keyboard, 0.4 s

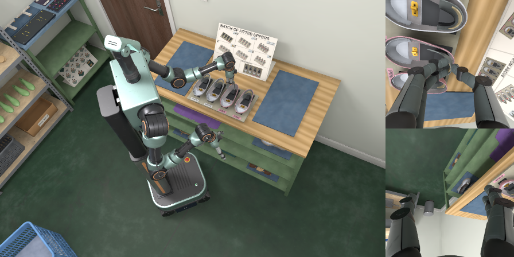R -45 1526 749, 35 93 12, -7 -10 99, 126, tips 0 -75 146, 12 74 147, -12 74 147. L 39 1589 1253, 7 99 14, 36 -16 92, 3, tips 0 10 145, 12 -10 146, -12 -10 146. Base. Camera 1726, -12 86 49, 99 14 0

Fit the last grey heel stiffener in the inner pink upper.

L> d12 f17 s7 i1 e8 j1 x3 thumb 0 4 2 index 0 -2 0 middle 0 -3 1
